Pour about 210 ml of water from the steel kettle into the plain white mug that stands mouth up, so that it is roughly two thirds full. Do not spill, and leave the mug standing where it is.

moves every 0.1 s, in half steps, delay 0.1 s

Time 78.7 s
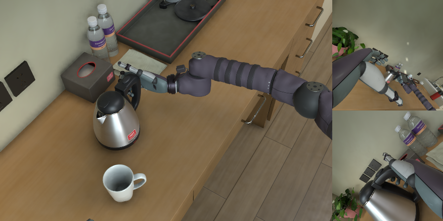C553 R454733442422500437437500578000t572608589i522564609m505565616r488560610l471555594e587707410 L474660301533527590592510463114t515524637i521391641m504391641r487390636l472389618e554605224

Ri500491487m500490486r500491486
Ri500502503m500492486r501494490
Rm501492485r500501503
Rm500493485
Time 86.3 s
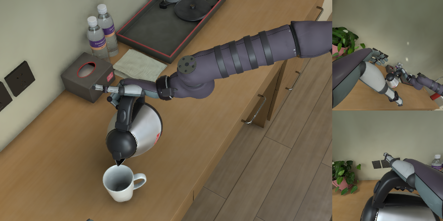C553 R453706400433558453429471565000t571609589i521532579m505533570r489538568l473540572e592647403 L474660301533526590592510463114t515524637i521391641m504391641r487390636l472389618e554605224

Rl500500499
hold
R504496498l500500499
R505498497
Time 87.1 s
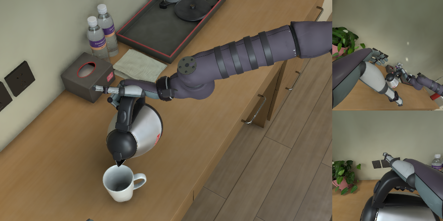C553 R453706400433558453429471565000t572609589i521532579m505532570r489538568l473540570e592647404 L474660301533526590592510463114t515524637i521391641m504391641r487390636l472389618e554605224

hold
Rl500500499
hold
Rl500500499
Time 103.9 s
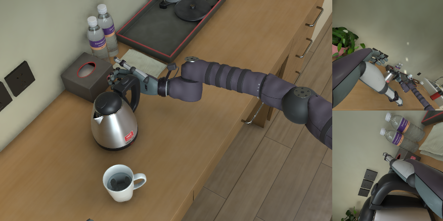C553 R446732449413484454451521585000t571609589i522579619m505584626r487578620l469568602e579707406 L474660301533527590592510463114t515524637i521391641m504391641r487390636l472389618e554605224

R515476557500532500500
R531456547500532500500
R548430528500528500500
R566404502500522500500
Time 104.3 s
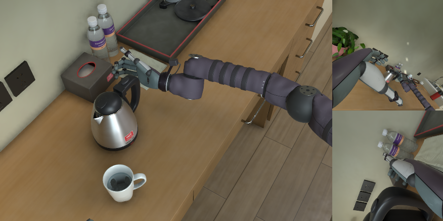C553 R447728458406484469466521591000t571609589i522579619m505584626r487578620l469568602e583708408 L474660301533526590592510463114t515524637i521391641m504391641r487390636l472389618e554605224

R578388481500514500500
R582384467500510500500
R581386461501506502500
R573398463501506502500
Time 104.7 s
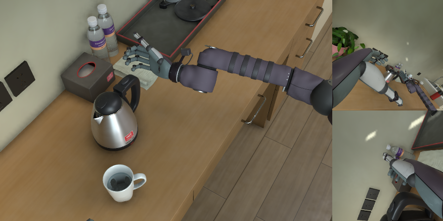C553 R458712458403484479476522595000t571609589i522579619m505584626r487578620l469568602e603710415 L474660301533526590592510463114t515524637i521391641m504391641r487390636l472389618e554605224

R561412469
R544436476
R529456483500502500500
R517476489
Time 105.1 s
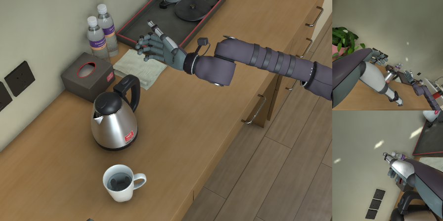C553 R469697454403484482479522595000t571609589i522579619m505584626r487578620l469568602e616709417 L474660301533527590592510463114t515524637i521391641m504391641r487390636l472389618e554605224

hold
hold
hold
hold
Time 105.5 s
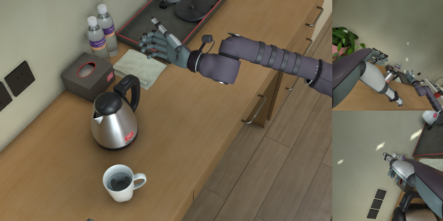C553 R471695453403484483480522596000t571609589i522579619m505584626r487578620l469568602e618708417 L474660301533527590592510463114t515524637i521391641m504391641r487390636l472389618e554605224

hold
hold
R499496498
hold
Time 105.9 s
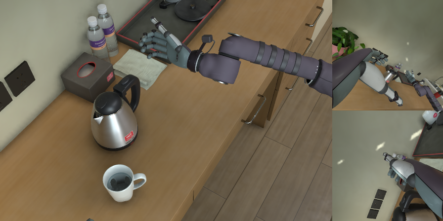C553 R471695453403484483480522595000t571609589i522579619m505584626r487578620l469568602e618708417 L474660301533527590592510463114t515524637i521391641m504391641r487390636l472389618e554605224

hold
hold
hold
hold
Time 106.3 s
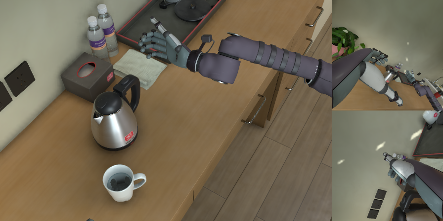C553 R471694453403484483480522595000t571609589i522579619m505584626r487578620l469568602e618708417 L474660301533527590592510463114t515524637i521391641m504391641r487390636l472389618e554605224

hold
hold
hold
hold
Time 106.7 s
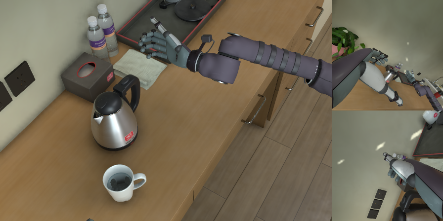C553 R471694453403484483480522595000t571609589i522579619m505584626r487578620l469568602e618708417 L474660301533527590592510463114t515524637i521391641m504391641r487390636l472389618e554605224

hold
hold
hold
hold
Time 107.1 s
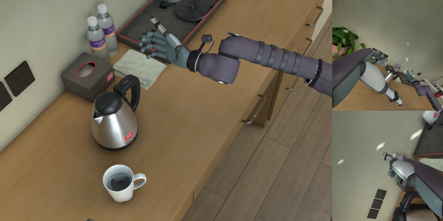C553 R471694453403484483480522595000t571609589i522579619m505584626r487578620l469568602e618708417 L474660301533527590592510463114t515524637i521391641m504391641r487390636l472389618e554605224

hold
hold
hold
hold
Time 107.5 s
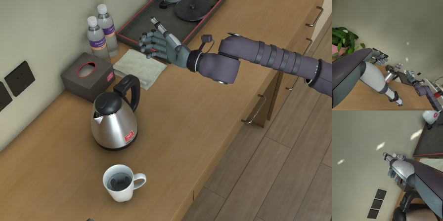C553 R471694453403484483480522595000t571609589i522579619m505584626r487578620l469568602e618708417 L474660301533527590592510463114t515524637i521391641m504391641r487390636l472389618e554605224

done
